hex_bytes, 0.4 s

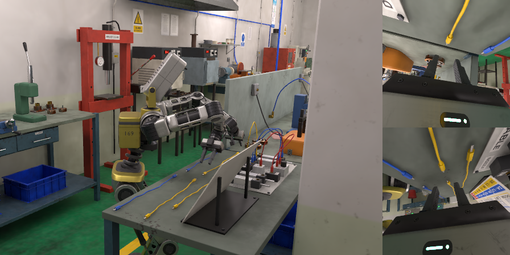R 98 600 1862, -34 71 -62, 88 0 -48, 38. L 307 601 2242, 31 72 62, -90 1 44, 38. Base. Camera 672, 1 22 98, 100 -4 0

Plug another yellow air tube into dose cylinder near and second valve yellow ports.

8617F786E800800800A848547FE8767F87DC829A84800800800
